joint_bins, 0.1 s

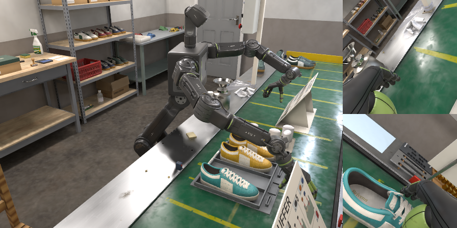R joints 71 61 -94 61 77 -32 26, 581 -516 72, 1 2 -100, 97 -25 0, 96, tips 15 -13 123, 21 105 124, 4 106 125, -13 107 122, -28 105 102. L joints 95 24 -126 56 107 -102 165, 517 305 143, -2 -2 -100, 76 -65 -1, 94, tips 15 7 124, 21 -101 126, 4 -101 125, -13 -102 121, -28 -99 105. Torso joints 428. Base. Camera 356 -1493 837, -26 87 -43, 96 28 -1

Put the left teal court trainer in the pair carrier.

125 125 129 124 130 131 126 255 128 128 128 128 128 128 128 128 128 128 128 128 128 128 128 128 128 128 128 128 128 128 250 128 128 128 128 128 128 128 128 128 128 128 128 128 128 128 128 128 128 128
